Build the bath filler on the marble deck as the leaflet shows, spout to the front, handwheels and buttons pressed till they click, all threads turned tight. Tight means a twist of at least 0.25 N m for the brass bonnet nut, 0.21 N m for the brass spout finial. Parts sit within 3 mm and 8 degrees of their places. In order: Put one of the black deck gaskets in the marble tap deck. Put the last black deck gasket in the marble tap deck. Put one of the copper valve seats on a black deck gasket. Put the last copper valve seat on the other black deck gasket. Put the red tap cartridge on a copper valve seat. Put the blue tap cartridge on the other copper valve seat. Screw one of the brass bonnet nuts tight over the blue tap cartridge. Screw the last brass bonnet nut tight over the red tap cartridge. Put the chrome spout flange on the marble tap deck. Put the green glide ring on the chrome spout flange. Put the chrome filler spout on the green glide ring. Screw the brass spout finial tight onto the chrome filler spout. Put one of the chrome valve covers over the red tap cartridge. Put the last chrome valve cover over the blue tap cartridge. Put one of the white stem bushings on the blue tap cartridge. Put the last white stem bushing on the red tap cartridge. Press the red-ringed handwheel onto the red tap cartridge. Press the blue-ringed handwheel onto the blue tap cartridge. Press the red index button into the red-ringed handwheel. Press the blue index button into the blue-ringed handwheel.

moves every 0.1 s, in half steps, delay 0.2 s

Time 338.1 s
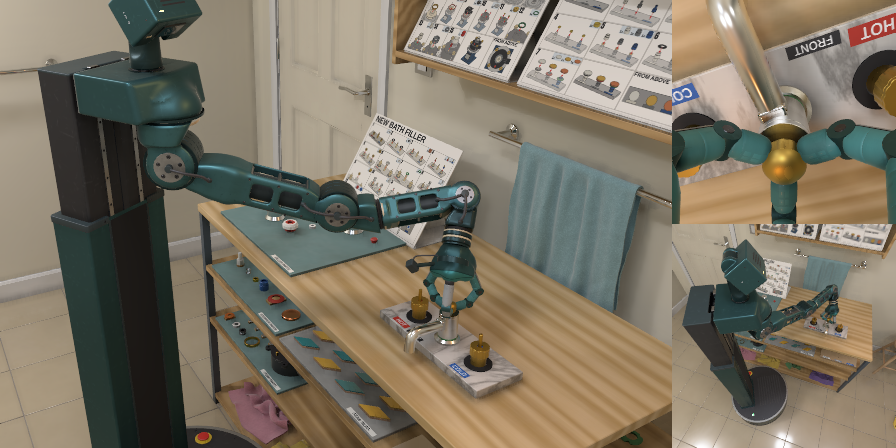C525 R565700567501600500532500595021t500481635i517510635m484509635e504645582

R499498501500426500500t500498499i501501499m498501499
R499500501500410500500t500499499
R500500500500396500500
R499500499499388501500
R499500499500386500500
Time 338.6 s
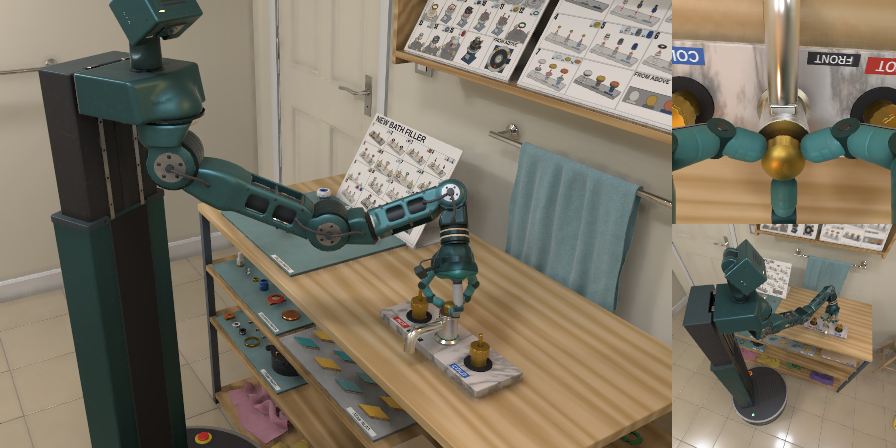C525 R565700568500600501484499599027t500478635i519511635m482511635e498660583

R499502499500386500500
R499500499500390500500t500502502i501501502m500500502
R499500499499426499500t500504502m502499502
R500500497501474499500t500501501m501500501
R500502500503536500500t500505496i492495495m507496495
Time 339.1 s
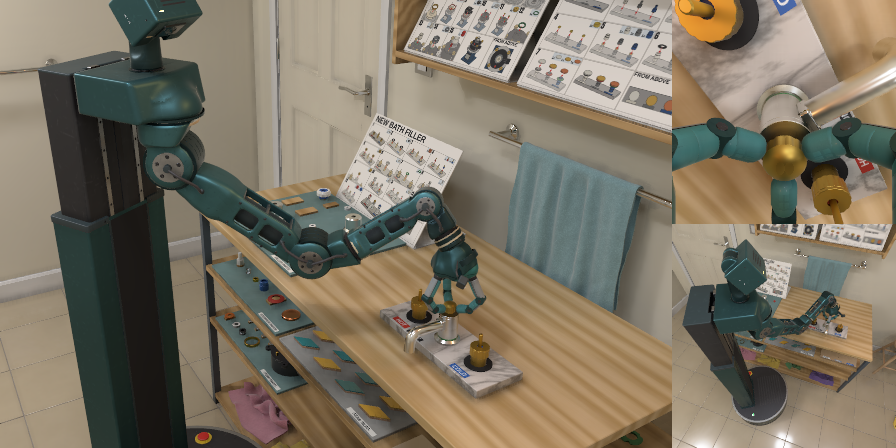C525 R565700568499600500409499540028t500478635i520511635m481511635e490673577

R499500501501584501500t500512492i483490488m515491488
R499500501499610501500t500515490i480488484m519489484
R501498501497616500500t500515490i480489484m519489484
R501496501499616499500t500514491i482489486m518489485
R501496501499614499500t500513492i483490487m517490487
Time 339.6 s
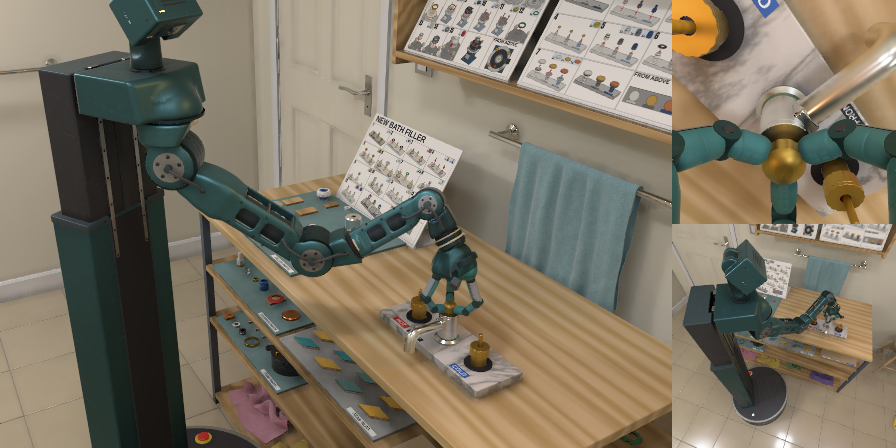C525 R565700567499600501428499569021t500482634i517510634m484509634e492670579

R501496501499602501500t500512493i484491488m516490488
R501496501499590501500t500511493i485491489m515491489
R501496501500576500500t500509495i488493492m512493492
R501496501500550500500t500503498i495497497m505497497
R501496501500518500500t500499500i499500500m501500500
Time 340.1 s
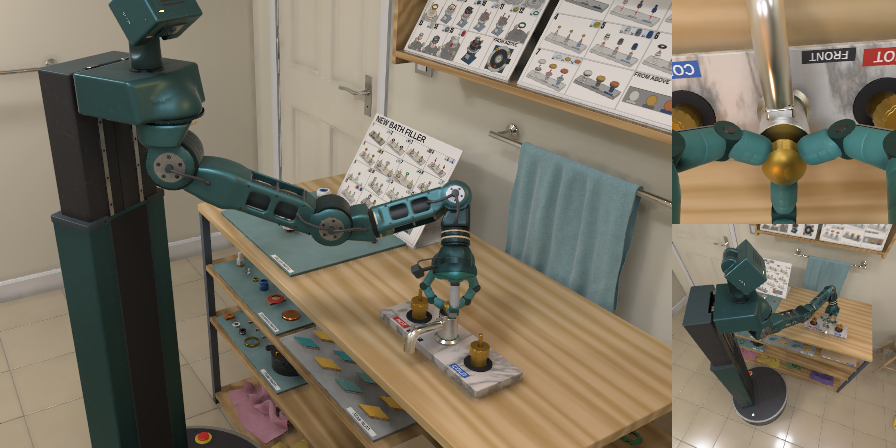C525 R565700567500600500513500599020t500482635i517510634m484509634e502653583

R501496501500476500500i501500500m499500500
R499498501500444500500t500499499m499501499
R499500501500426500500t500499499i501501499m498501499
R499500501500410500500
R500500500500394500500
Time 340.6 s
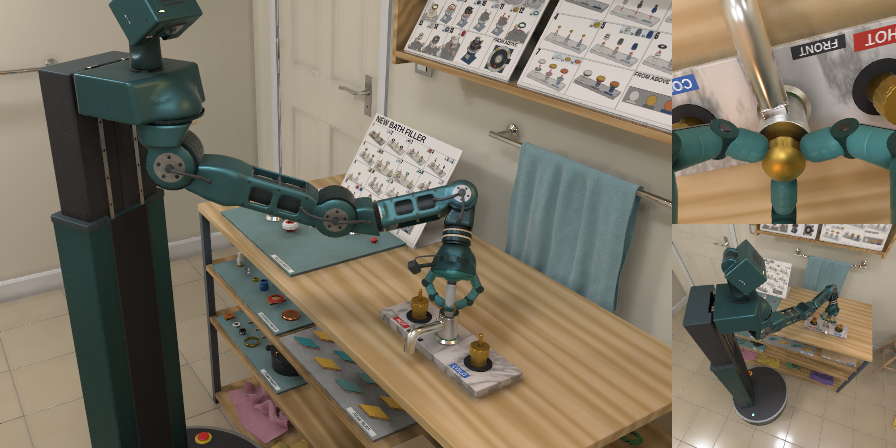C525 R565700568501600500515499599025t500479635i519511635m483510635e502652583

R499500499499388501500
R499500499500386500500
R499500499500384500500
R499502499499390499500t500500502i500500502m500500502
R499500499499428499500i498499502m502499502
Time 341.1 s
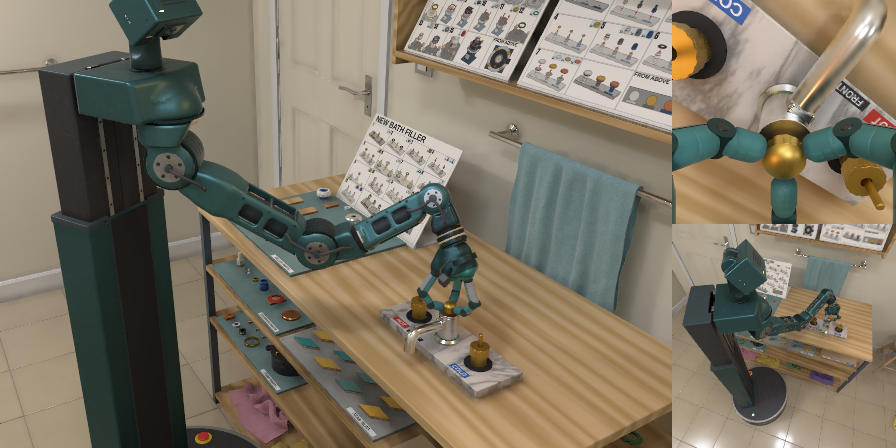C525 R565700568499600501431499572027t500478635i520511635m482511634e493669580

R499500499501476499500i502501502
R500500500503536500500t500506497i493496496m507496496
R500502500501584501500t500513492i484491488m514492489
R500500500500610500500t500518487i478487481m521488481
R501498499497614500500t500516490i481489485m519489484
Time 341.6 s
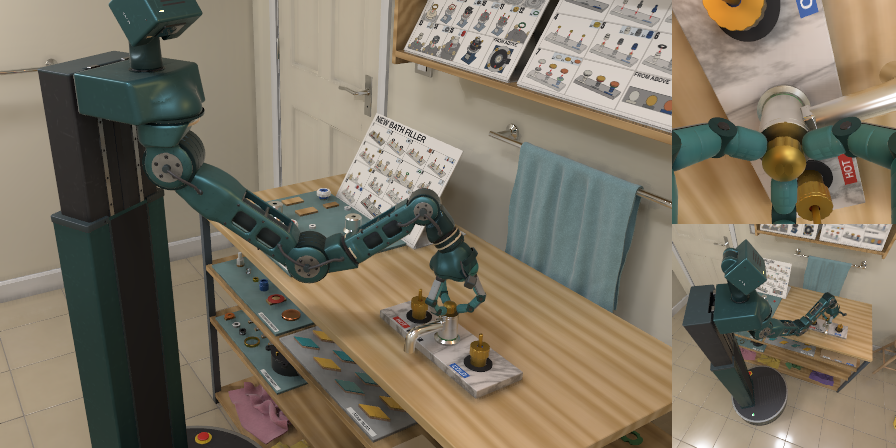C525 R565700568500600501407500537025t500479636i519511636m483510636e490673577

R500496500499616501500t500515491i483490487m518490486
R500494500500614500500t500514492i484491488m516491487
R500496500500600500500t500513492i485491489m515491488
R500496500500586500500t500512493i486492490m514492490
R500496500500574500500t500511493i487493491m513492491
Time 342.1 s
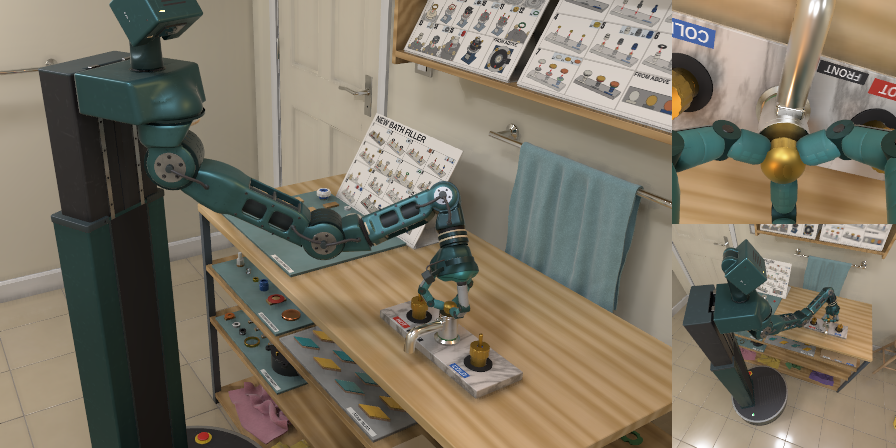C525 R565701568500600501481499598020t500481635i516509634m485509634e498661582

R499496499500550500500t500511494i488493492m512493492
Rt500509495i490494493m510494493
Rt500507496i493496495m507495495
Rt500506497i494497496m506496496
Rt500505497i495497496m505497496
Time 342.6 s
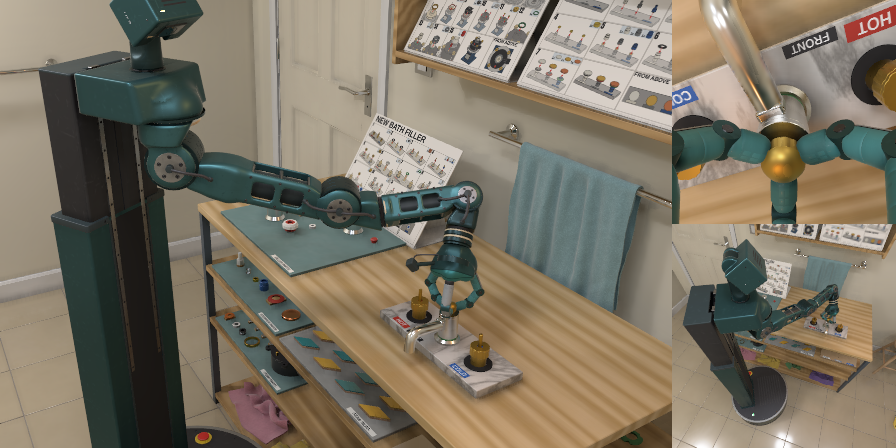C525 R565700568500600500534500594020t500481635i516509635m485509635e505644582

Rt500502499i498499499m502498499
R499498501500496500500t500499500i499500500m501500500
R499498501500472500500t500499500i501500500m499500500
R500500500500444500500t500498499
R499500499500426500500t500498499i502501499m498501499
R500500500500410500500
R500500500500396500500i501501499
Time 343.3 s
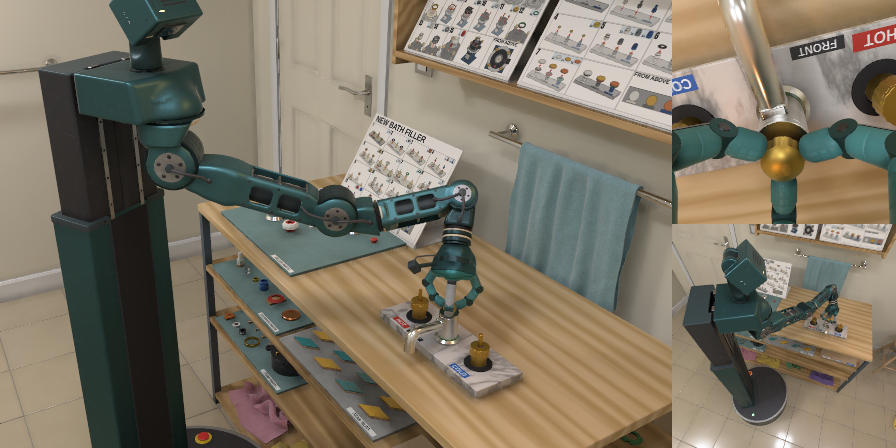C525 R565700568500600500515500599025t500478636i518510636m483510636e502651583

R499502499500388500500
R499500499500386500500
R499500499500384500500m499500500
R499500499500390497500t500502501i500500502m500500502
R499500499500428497500t500505501i497499502m503498502
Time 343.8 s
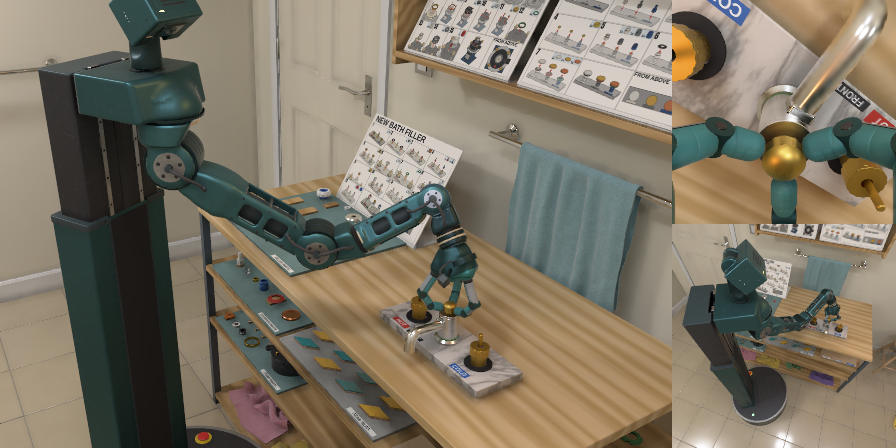C525 R565700568499600500431499573028t500477635i520511635m481511635e493669580

R499500499500474500500
R500500500501536501500t500499500i499500500m501500500
R500500500501584501500t500505496i493496494m507496494
R500500500500610500500t500511492i485491488m515491487
R500500500500616500500t500515490i482490485m518489484
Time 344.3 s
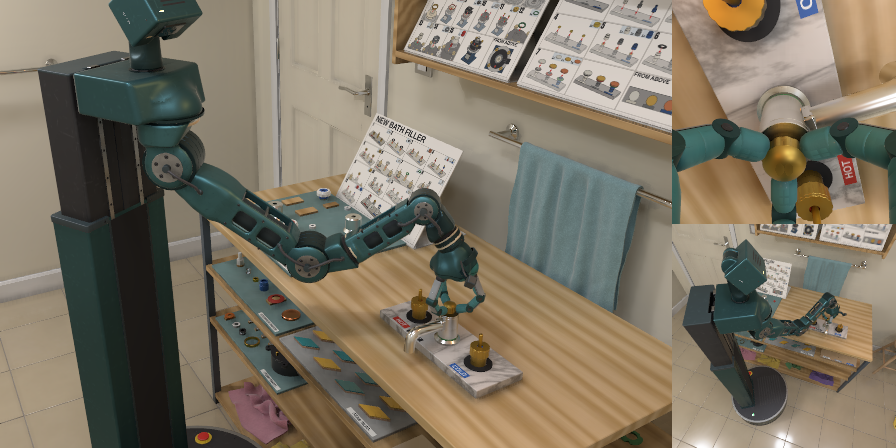C525 R565700568500600500407500537024t500480637i518511637m483510637e490673577

R500498500499616501500t500513492i484490488m516490488
R500496500499612501500m515491489
R499496501497600500500t500511494i485491490m514492490
R499496501499586499500i485491490
R499496501500576500500t500508495i488493493m511494493
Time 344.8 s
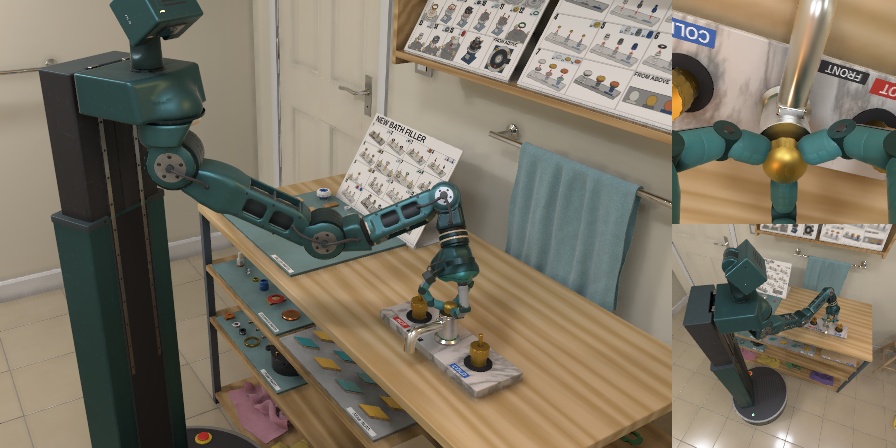C525 R565701568500600501481499598020t500481635i517510634m485509634e498660582

R499496501500548500500t500503498i495497497m505497497
R499496501500516500500t500499500i499500500m501500500
R499498501500476500500i501500499m499500499
R499498501500444500500t500499499i501501499m499501499
R499500501500424500500t500498499i502501499m499501499
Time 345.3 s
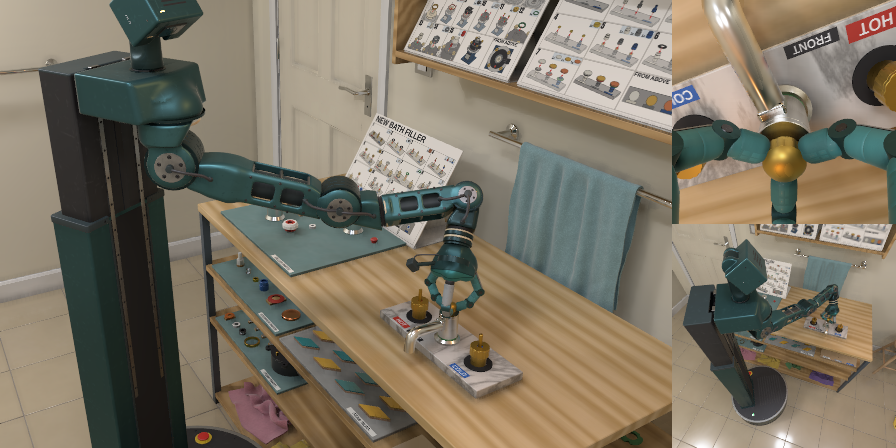C525 R565700567500600500533500594022t500480636i517510635m484509635e505644582

R499500501500410500500
R499500499500396500500
R499500499500388500500i499500500
R499500499500386500500
R499502499500386500500
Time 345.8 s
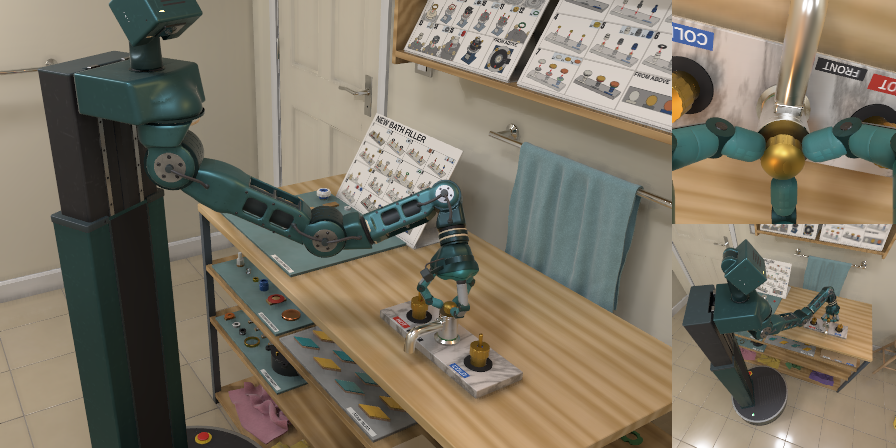C525 R565700568500600500466500594027t500477635i520511635m483510635e496664582

R499502499501390499500t500502502i500500502m500500502
R501500499501426499500t500502501i499499500m501499500
R500500497500474500500t500509496i489494493m511494493
R499500499500536500500t500515490i481489485m519489485
R500500500500584500500t500512493i484491489m516491489
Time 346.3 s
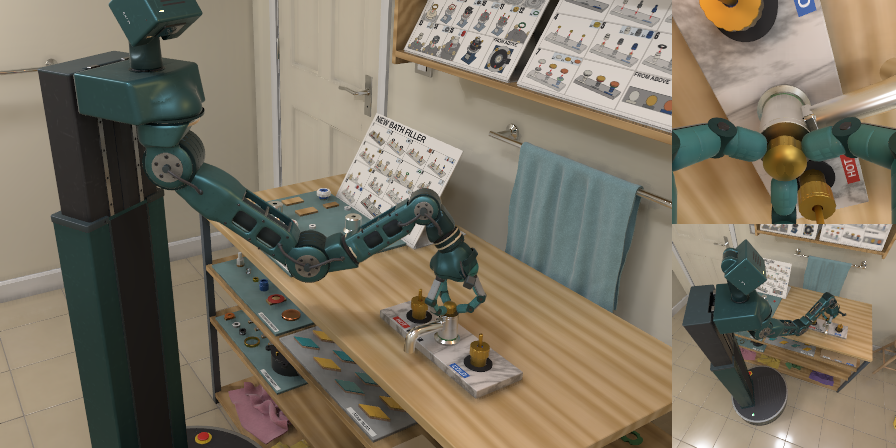C525 R565700568500600500405500530026t500478636i519511636m482510636e490673576

R500496500500610500500m515491489
R499496501500616500500t500511493i484491488m516491488
R499496501500616500500t500512493i483490488m517490487
R499496501499614501500t500511493
R499496501499600501500t500510494i484491490m515491489
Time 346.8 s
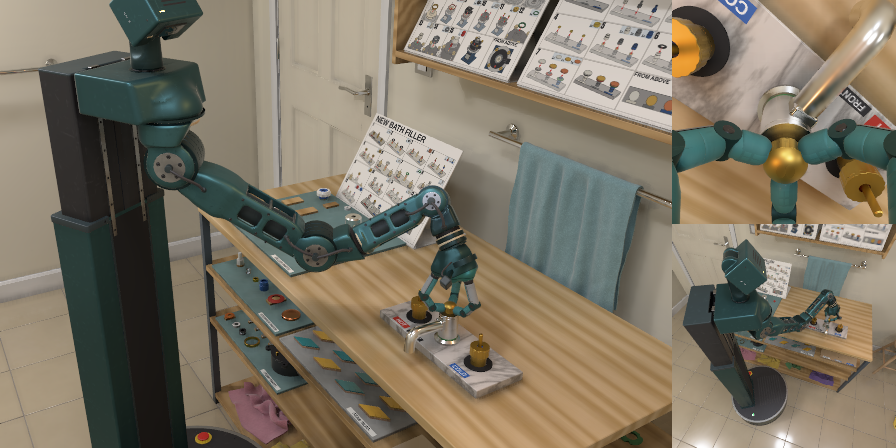C525 R565701568500600501444499583020t500482634i517510634m485509634e494668581

R499496501499584501500i486492490m514492489
R499496501500574500500t500508495i488493492m512493492
R499496501500550500500t500503498i494497497m505497497
Rt500499500i499500500m501500500
R500498503500480500500i501500500m499500500
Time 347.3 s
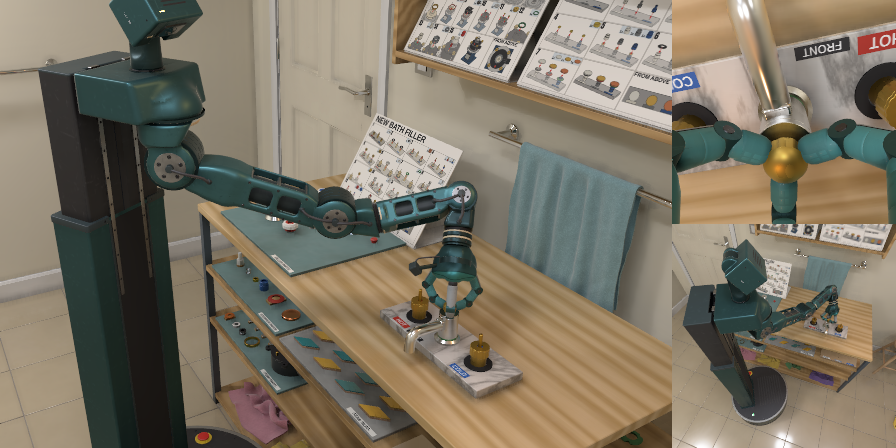C525 R565701567500600500525500597020t500482635i517510635m485509635e503648582

R499498501500446500500t500499499i501501499m499500499
R499500501500426500500t500498499i501501499m499501499
R499500501500410500500i501501499
R499500501500398500500
R499500499500388500500
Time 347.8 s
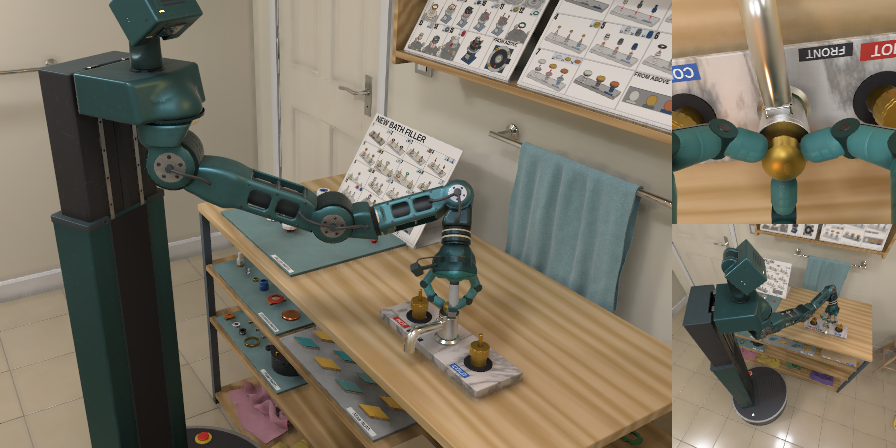C525 R565700568500600500503500600025t500478635i519511635m483510635e501655583

R499502499500384500500
R499500499500386500500i499500500
R497500497500390500500t500501502i500500502m500500502
R500500497500424497500t500502502i502501502m499500502
Rt500505499i494496497m506496497
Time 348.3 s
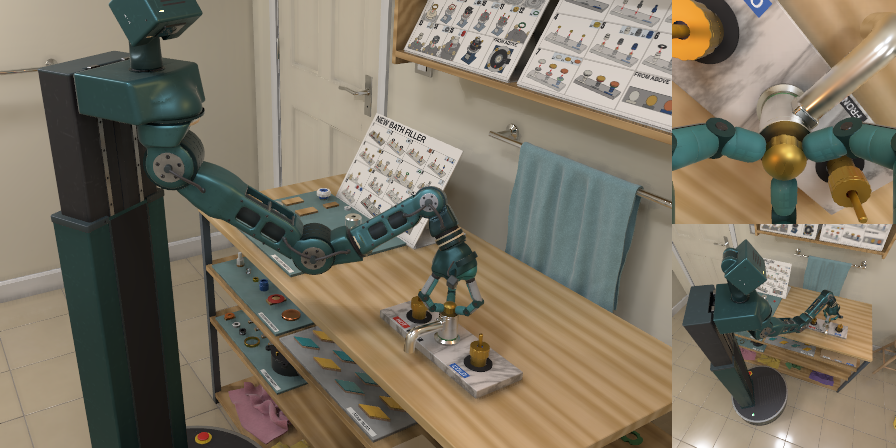C525 R565700568499600500419499558027t500477635i520511635m483510635e491671579

R500500500500530500500t500513493i484491489m516491488
R500500500501580501500t500516489i479488484m521488483
R500498500500608500500t500511493i485492490m515491489
R497496500500614500500t500511493i485491489m515491488
R497496500499616501500i484491489m516491488
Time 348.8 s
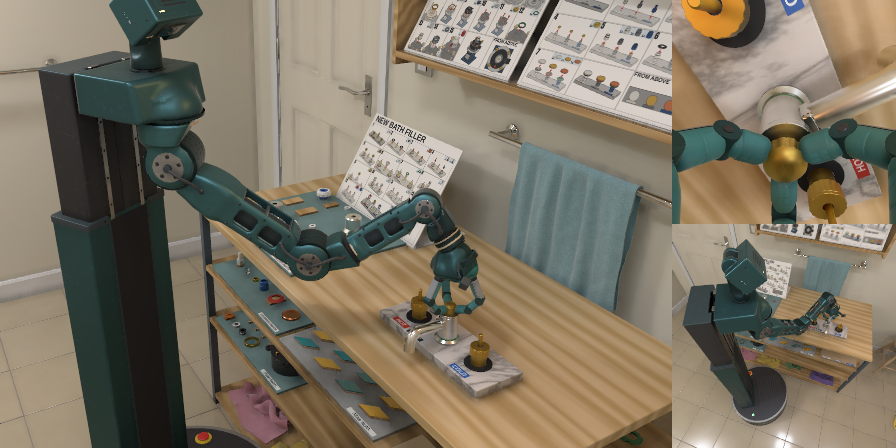C525 R565701568500600500414500552020t500482635i517510634m485509635e491672578

R497496500499614501500
R499496501499602501500t500510494i486492490m514492490
R499496501500586500500t500509494i487492491m513492491
R499496501500576500500t500508495i488493492m512493492
R497496503500554500500i489493493m511494493
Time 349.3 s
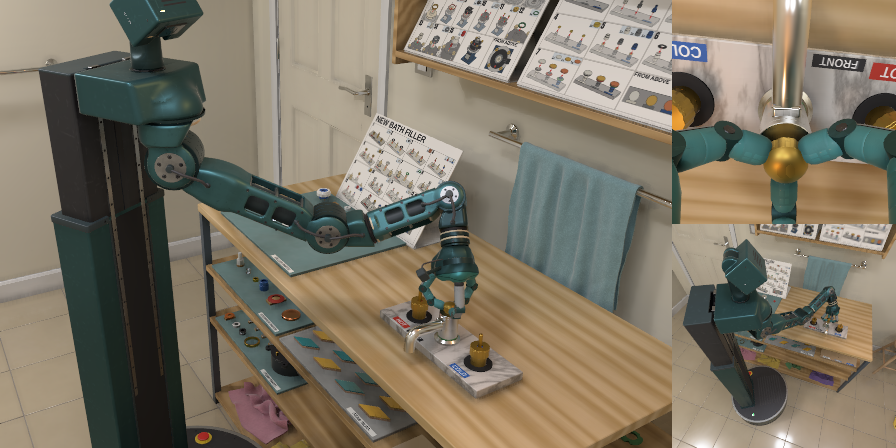C525 R565701567500600500497500600020t500482635i517510634m485509635e500657583

Rt500504498i493496496m507496496
Rt500505497i492495495m508495495
R497498503501500501500m509495494
Rt500507496i491494494m510494493
hold
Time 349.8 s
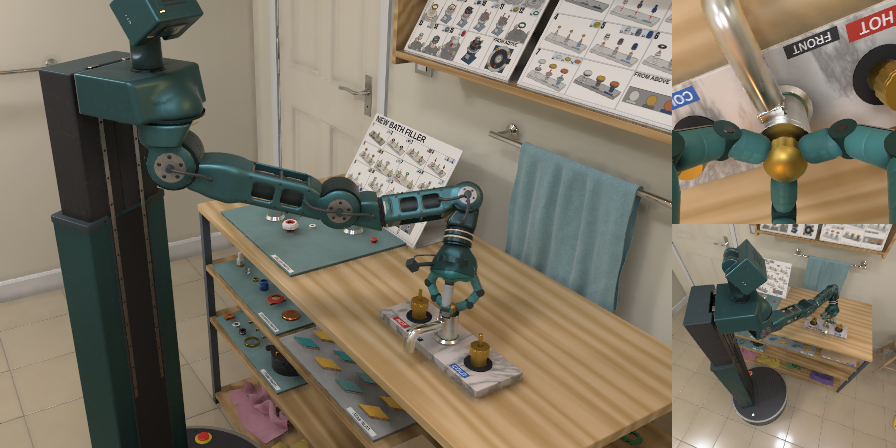C525 R565700567501600500534500594021t500481635i517510635m485509636e505644582

Rt500506496i492495494m508495494
R497498503500498500500t500503499i496498498m504498498
R497498503500496500500t500499500i500500501m500500501
R500498503500476500500i501500500m499500500
R500500503500448500500t500498499i501501499m499501499
R499500501500428500500t500498499i502501499m499501499
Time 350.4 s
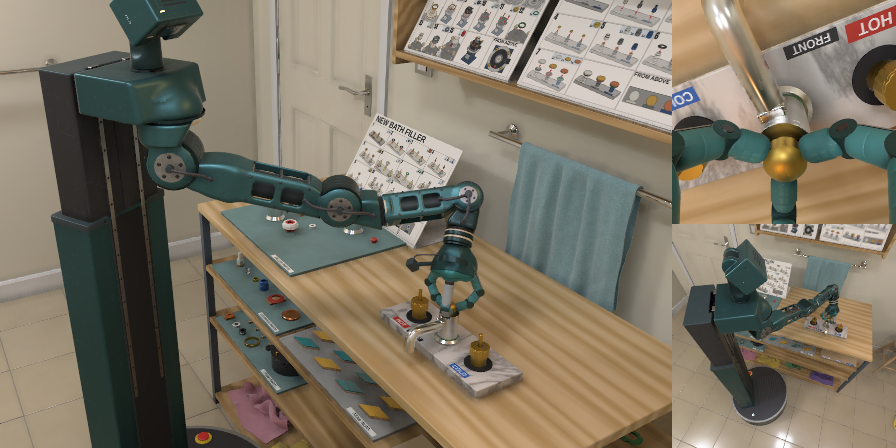C525 R565700567500600500534500594022t500480636i518510636m484509636e505644582

R499500501500412500500t500498499i502501499m498501499
R500500500501398499500i501501500
R499502499501388499500t500499500
R497500497500386500500i499500500
R499500499499386499500i500500501m498501501
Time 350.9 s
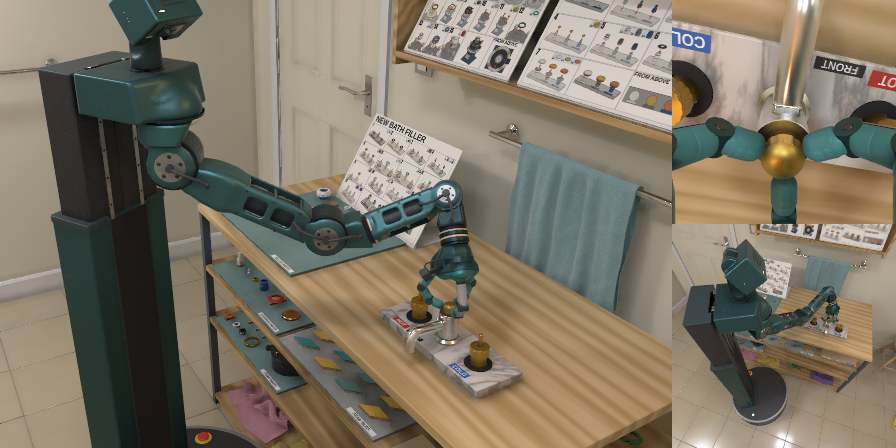C525 R565700568500600501470499595028t500477635i520512635m482511635e497663582

R499500499500388500500t500501501m500500501
R499500499500418500500t500505501i497498501m503498501
R500500497
R500502500501524499500i496498500
R500502500500576500500t500503497i494497496m506497496
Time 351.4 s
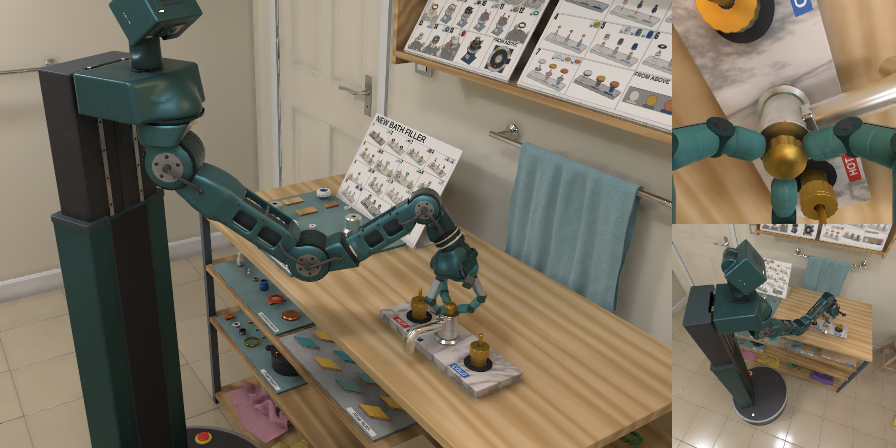C525 R565700568500600500405500531028t500478636i520511636m481511636e490673576

R499500501500606500500t500510493i486492489m514492489
R499500501500616500500t500514490i482489484m519489484
R500498500500616500500t500512492i484491488m516491488
R499496501499616501500t500510493i485491489m514492489
R499496501499604501500t500509495i486492491m513493491
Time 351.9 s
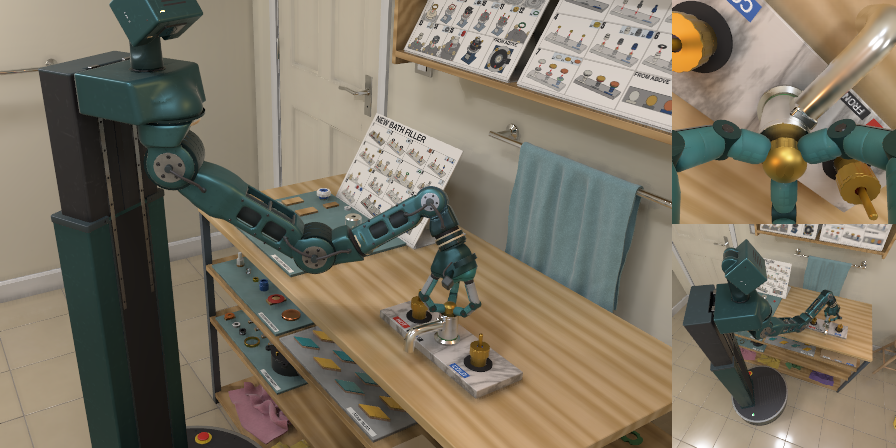C525 R565701568500600501440499580020t500481635i517510635m485509635e493669581

R499496501499588501500i487492491m512493491
R499496501500576500500t500508495i488493492m511494492
R499496501500556500500t500504497i494496496m506497496
Rt500500499i499500500m501500500
R500496503500488500500t500499500i501500500m499500500
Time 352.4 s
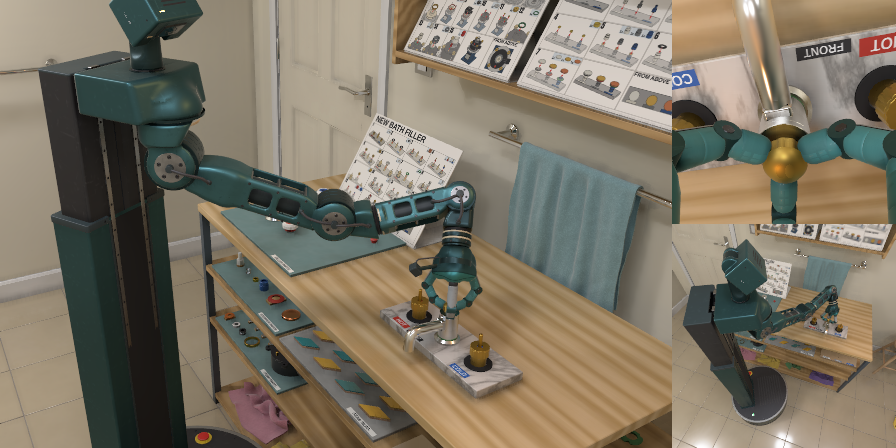C525 R565701567500600500522500597020t500481635i517510635m485509635e503649582

R500496503500452500500t500499500i501501500
R499498501500430500500t500498499i501501499m499501499
R497500500500414500500i501501499m499501499
R497500500500400500500t500499499
R499500499500390500500
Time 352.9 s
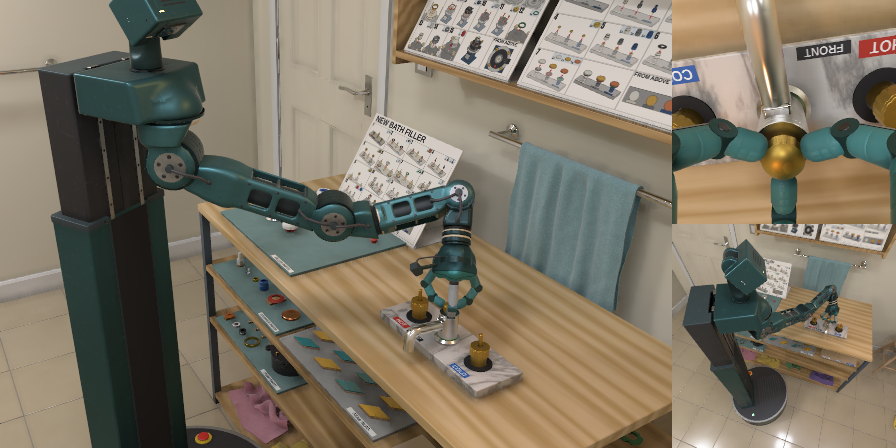C525 R565700568500600501506499600025t500478636i519511636m483510635e501654583

R499500499499386499500
R499500499499386499500
R499502499500386500500t500500502i501501502m499501502
R500500497500414500500t500505502i497498502m502499502
R500500497501458499500i497498501
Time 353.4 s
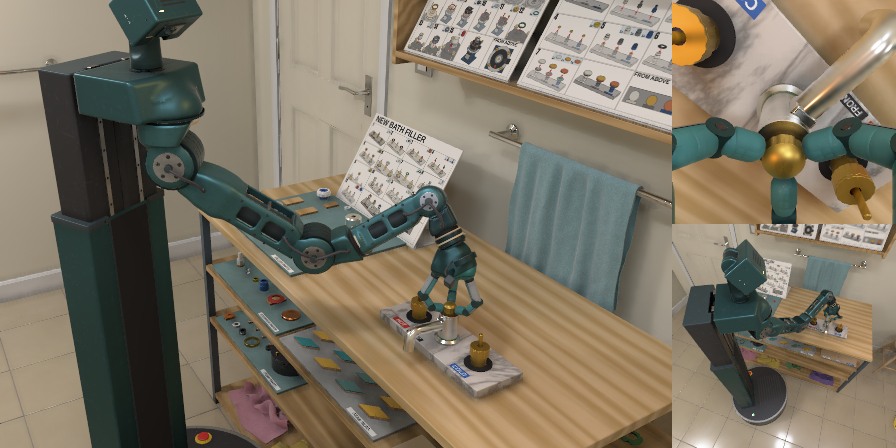C525 R565700568500600500422500562027t500477635i520511635m482510635e491671579

R500500500501518499500t500501500i498499500m501500500
R500502500500572500500t500505496i492495494m508495494
R499500501499604501500t500511492i486492489m515491488
R499500501500614500500t500511493m514492490
R500498503500618500500m514492490
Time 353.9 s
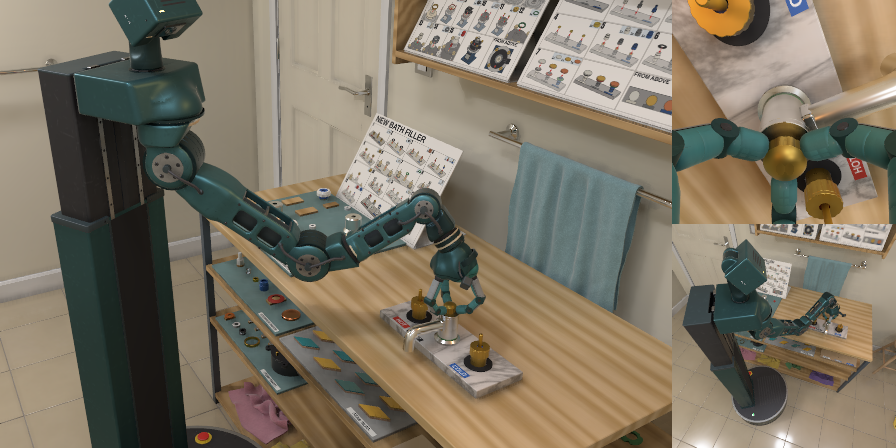C525 R565700567500600500412500548024t500480636i518510636m483510636e490673578

R500496503500618500500t500511493i486492490
R500496503499606501500m514491489
R501496501499590501500t500510494i487492491m514492490
R501496501499580501500i488493492m513492491
R501496501499560501500t500509495m512493492
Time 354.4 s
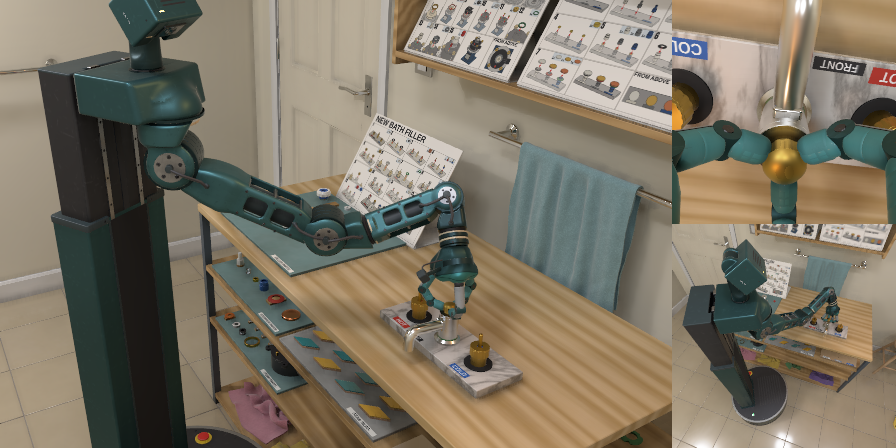C525 R565701567500600501493499600021t500481635i516509635m484509635e499659582

R500496503500530500500i489493493
R500496503500510500500t500508495i489494493
Ri490494493m511493492
Ri490494494m511493493
Rt500507496i491495494m510494493
